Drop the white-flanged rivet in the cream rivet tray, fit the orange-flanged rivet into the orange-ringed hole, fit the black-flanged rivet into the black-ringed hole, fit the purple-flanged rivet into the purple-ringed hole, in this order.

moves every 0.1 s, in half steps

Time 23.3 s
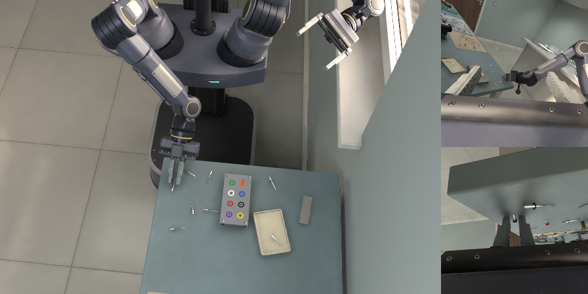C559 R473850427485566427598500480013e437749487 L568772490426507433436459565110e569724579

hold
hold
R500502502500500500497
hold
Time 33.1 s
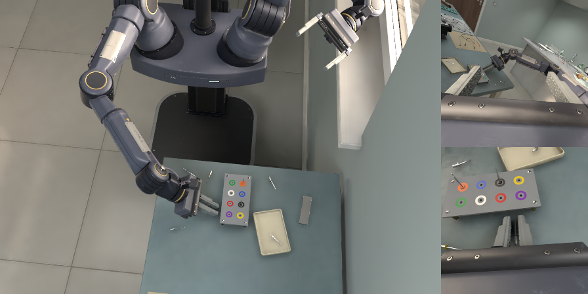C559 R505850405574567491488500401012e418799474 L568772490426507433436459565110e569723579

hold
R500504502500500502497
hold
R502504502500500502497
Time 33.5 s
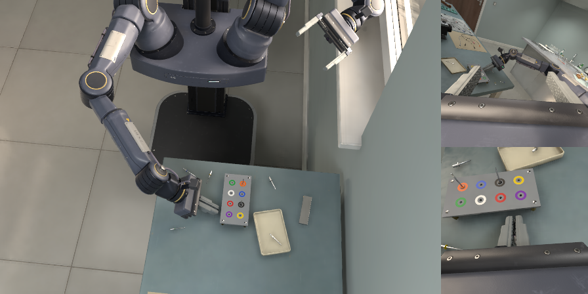C559 R505850405574567491488500401004e418799474 L568772490426507433436459565110e569723579

hold
hold
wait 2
R498488504
R494474508500496500500
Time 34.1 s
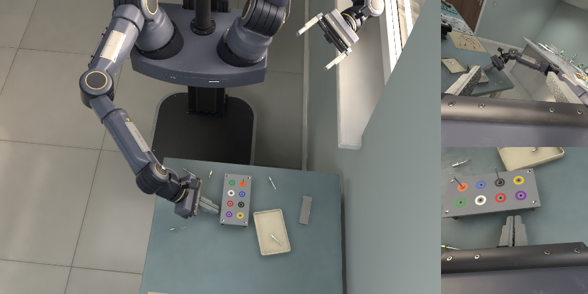C559 R505849405574567491488500401001e418799474 L568772490426507433436459565110e569723579

R481472527498478498500
R465486548500460500500
R453496562500450500500
R450500567500446500500
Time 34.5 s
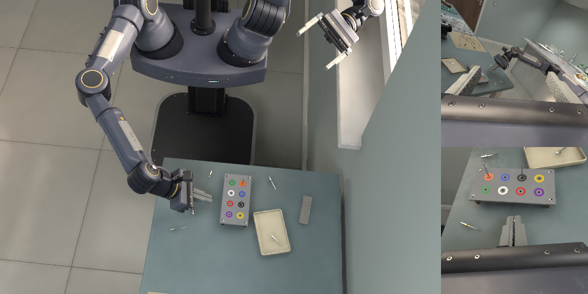C559 R499846413574567509512500401001e416799475 L568772490426507433436459565110e569723579

R455504562500450500500
R465508550500458500500
R478514533502474500500
R491518514
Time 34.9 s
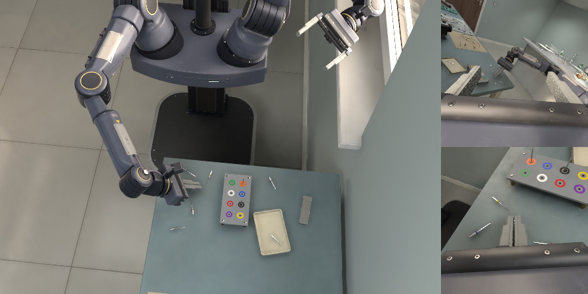C559 R492848423568567529540499408001e416801475 L568772490426507433436459565110e569723579

R498514504
hold
hold
hold
R498500502498500500513
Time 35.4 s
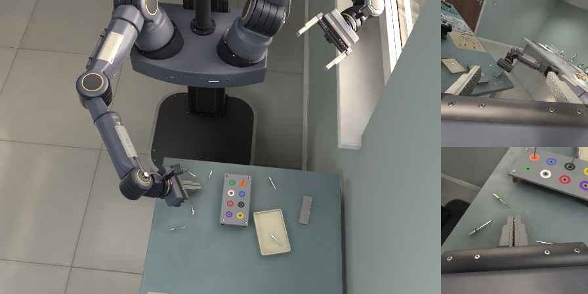C559 R492850424568567530541500409001e416802475 L568772490426507433436459565110e569723579

hold
hold
hold
hold
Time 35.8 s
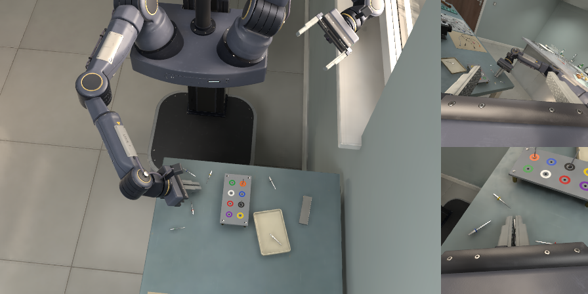C559 R492850423568567530541499409010e416802475 L568772490426507433436459565110e569723579

hold
R500500504
hold
hold
R500480504498500506500
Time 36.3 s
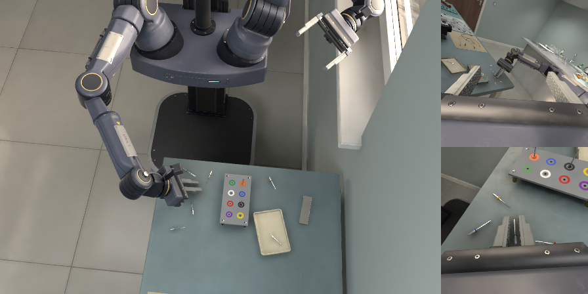C559 R491850423568567530541499409014e416802475 L568772490426507433436459565110e569723579

R498464502495498514500
R498466502488498529500
R496486500480500545500
R496494500475500553500
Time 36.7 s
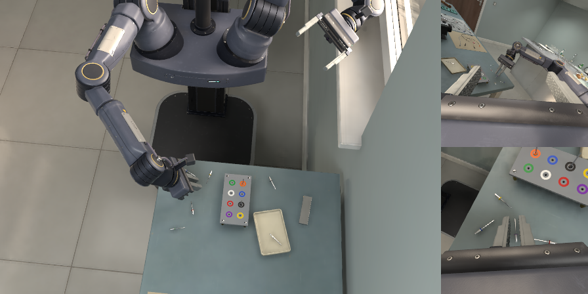C559 R491845423553581524541500409014e417791475 L568772490426507433436459565110e569723579

R494494500475500555500
R494494502475500557500
R494494500475500557500
R496494500475500555500
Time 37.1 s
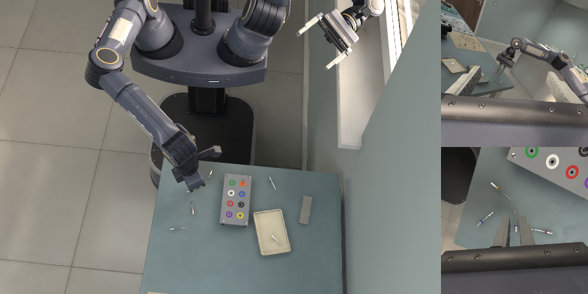C559 R490844423511599505541500409014e427776475 L568772490426507433436459565110e569723579

R496494500475500555500
R494494500475500557500
R494494500475500557500
R494494502475500555500
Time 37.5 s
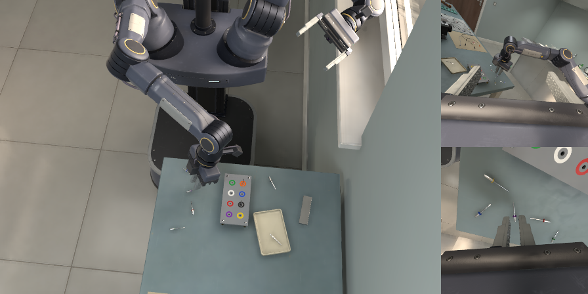C559 R489843422471595487541500409014e444769477 L568772490426507433436459565110e569723579

R494494502477498553500
R494496502482498543500
R496496502484500533500
R498496502491500518500
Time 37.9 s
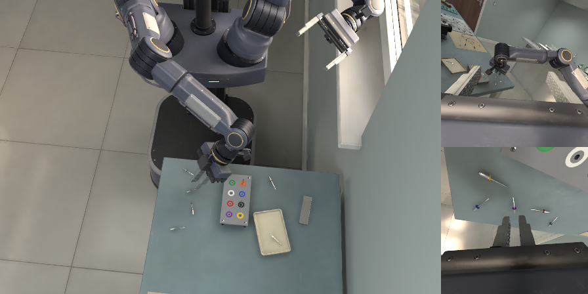C559 R489842422445580476541500409014e459769479 L568772490426507433436459565110e569723579

R498498502
R498498502500500500500
R498500502
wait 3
R500500502
hold
hold
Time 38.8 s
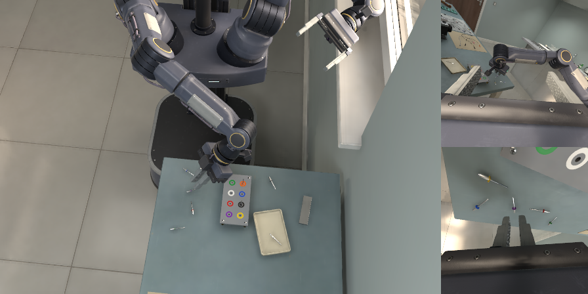C559 R489842422445580475541501409014e460770479 L568772490426507433436459565110e569723579

hold
R498514502500502500500
R496528500
R496530500498502500500
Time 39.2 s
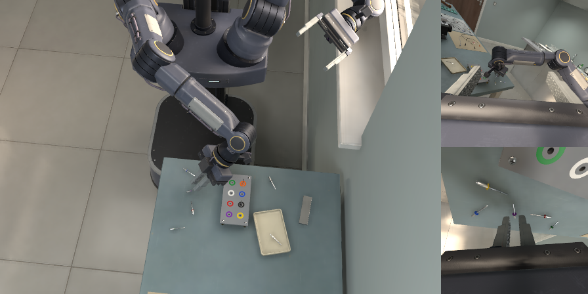C559 R489846422445580476540501409014e461772479 L568772490426507433436459565110e569723579

R498522502498502498500
R498520504
R498516502
R498508500
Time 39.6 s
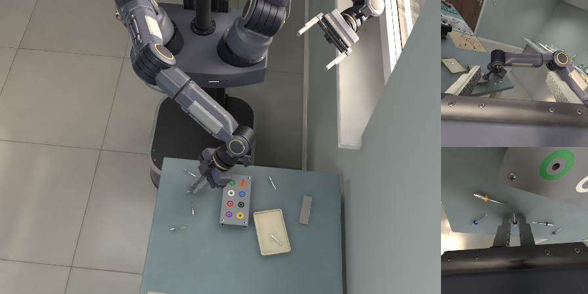C559 R489850422445580476540500408014e461774478 L568772490426507433436459565110e569723579

hold
R498502502500500500500
hold
R498502502500500500497
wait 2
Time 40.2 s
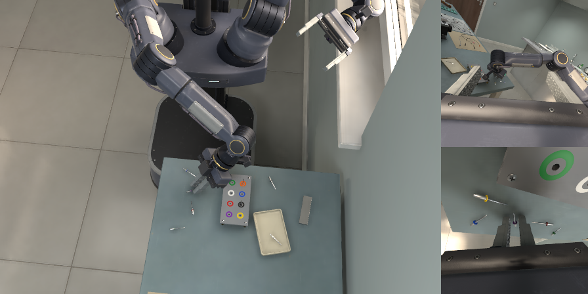C559 R489850422445580476540500408014e461774478 L568772490426507433436459565110e569723579

hold
R498502502500500500497
hold
R498502502500500500497
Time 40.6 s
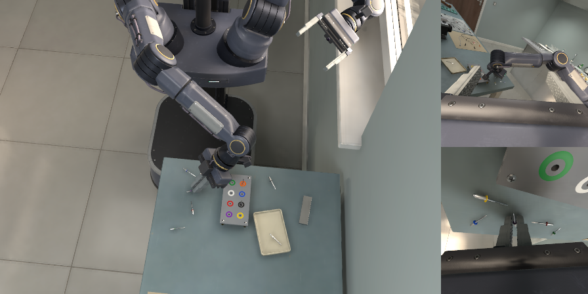C559 R489850422444580476540500408002e461774478 L568772490426507433436459565110e569723579

hold
R498502502500500498500
R498504502505500490500
R496504500507500484500
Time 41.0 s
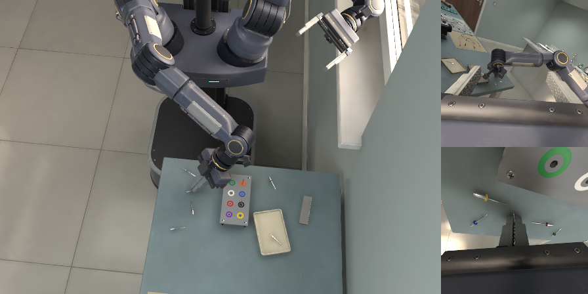C559 R489850422448582478539500408001e460774478 L568772490426507433436459565110e569723579

hold
hold
hold
R498484502
R500464502500500498500
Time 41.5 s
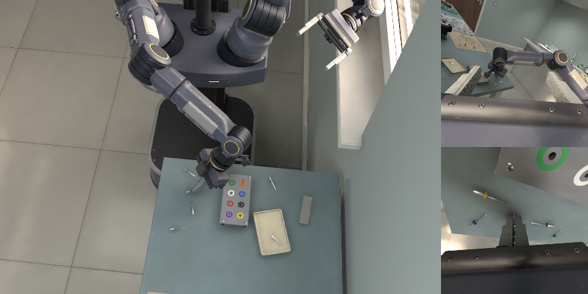C559 R488850422450584479539500408001e458773477 L568772490426507433436459565110e569723579

R504452498499504490500
R510458493497510478500
R517472485496518462500
R523484479495522452500
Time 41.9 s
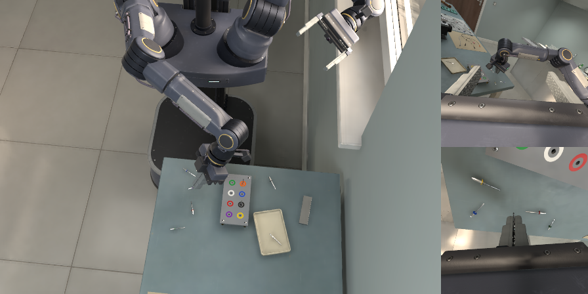C559 R491842420462590480533493406001e453769478 L568772490426507433436459565110e569723579

R525488477495524446500
R529488478495526442500
R527488479495526444500e440498499
R527488477493526444500
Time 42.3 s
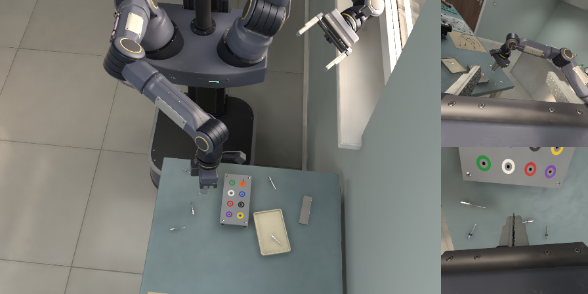C559 R497839415497598481509481402001e440768477 L568772490426507433436459565110e569724579

R527488477493524444500
R529488478493524442500
R529490478495524442500
R527488477495524444500
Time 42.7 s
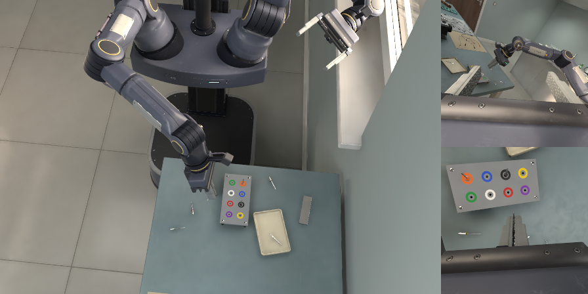C559 R502838410528593475486478404001e427771477 L568772490426507433436459565110e569724579

R527488479495524444500
R527488479493526444500
R527490477493526444500
R527490479493524446500
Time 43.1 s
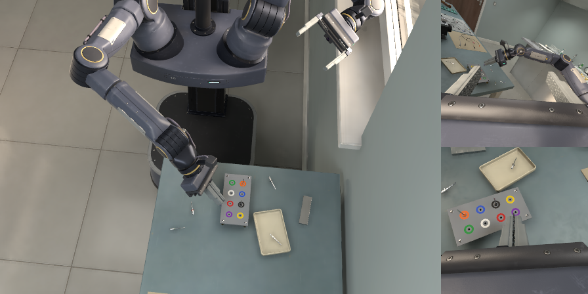C559 R509835405559571462458487410001e416778477 L568772490426507433436459565110e569724579

R525494479495522448500
R523500483494518454500
R513514491498512472500
R504526498
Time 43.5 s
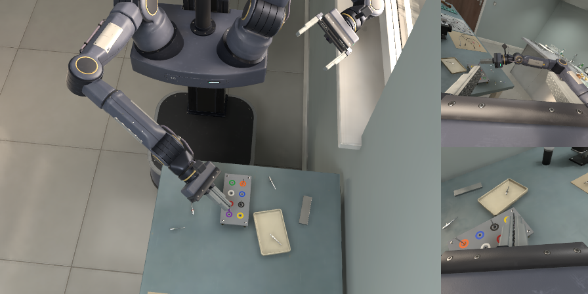C559 R514835401572550451444499417001e412787477 L568772490426507433436459565110e569724579

R500518502
R498508502498500500500
hold
hold
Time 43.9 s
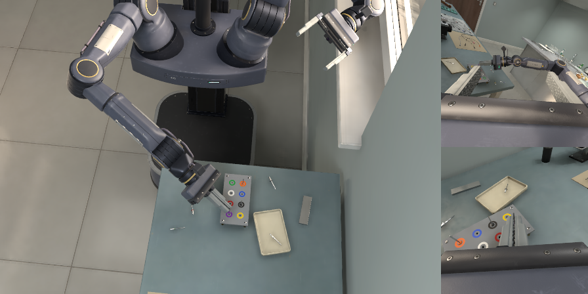C559 R514838401572548450444500417001e412789477 L568772490426507433436459565110e569724579

hold
hold
R500496502
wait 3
R500500504
R500504504
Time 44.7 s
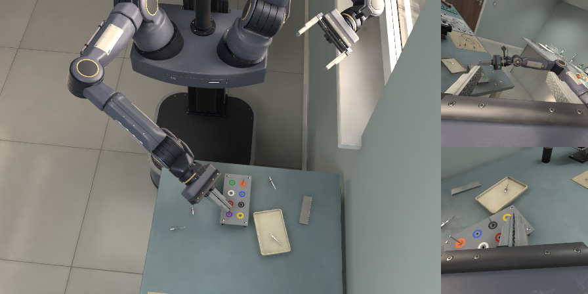C559 R514838401572548450444500417001e412789477 L568772490426507433436459565110e569724579

R500506504
R498506502
R498506502
R498506502
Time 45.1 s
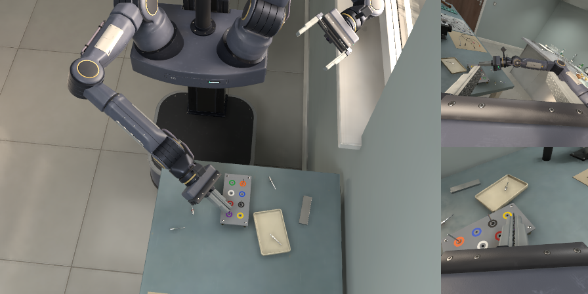C559 R514840401572548451444500417001e412790476 L568772490426507433436459565110e569724579

R500504502
hold
hold
hold
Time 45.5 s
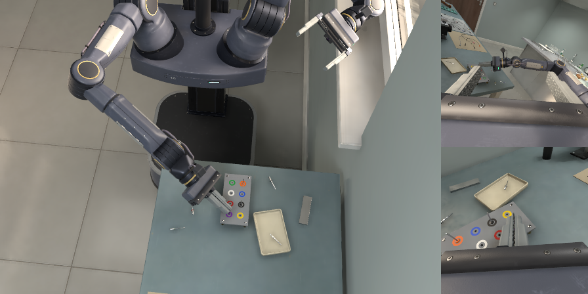C559 R514841401572548450444500417001e412790476 L568772490426507433436459565110e569724579

R498502502
R498506502
R498510502
R500510502
